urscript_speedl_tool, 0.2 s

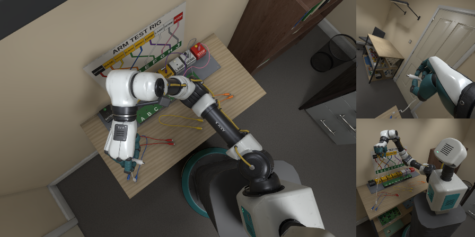R -117 578 -15, 6 86 -51, -17 -49 -85, 2, tips 18 34 106, 18 57 108, 7 45 63, -10 43 56, -22 41 51. Base. Camera 1096, 1 98 19, 100 -1 0

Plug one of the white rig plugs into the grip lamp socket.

speedl(in_tool([0.000, -0.004, -0.001, 0.00, 0.00, 0.00]), a=5)
rq_move(255)
set_thumb([0.000, 0.000, 0.000])
set_index([0.000, 0.000, 0.000])
set_middle([0.000, 0.000, 0.000])
set_ring([0.000, 0.000, 0.000])
set_little([0.000, 0.000, 0.000])
set_base([-0.145, -0.100, -0.38])
